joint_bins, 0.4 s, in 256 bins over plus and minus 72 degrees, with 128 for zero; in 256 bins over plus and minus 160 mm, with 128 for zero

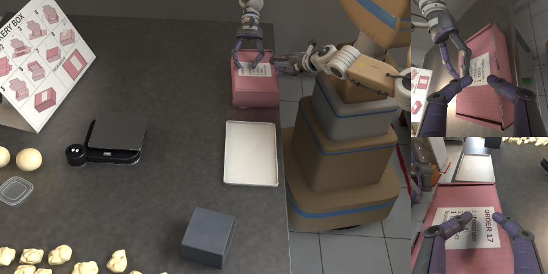R joints 61 15 -76 71 -33 3 142, 487 61 91, 22 82 -53, 97 -26 0, 32, tips 0 -20 146, 0 29 150. L joints 49 55 -68 120 -32 -15 101, 402 119 118, 40 -71 -58, -73 14 -67, 23, tips 0 20 146, 0 -19 147. Torso joints 494. Base. Camera 893 1338 1114, -14 -68 -72, -98 19 2

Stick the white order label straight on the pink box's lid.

127 121 127 117 130 130 124 46 128 128 128 128 118 125 131 142 133 128 124 144 130 79 128 134 128 128 122 128 128 128 128 128
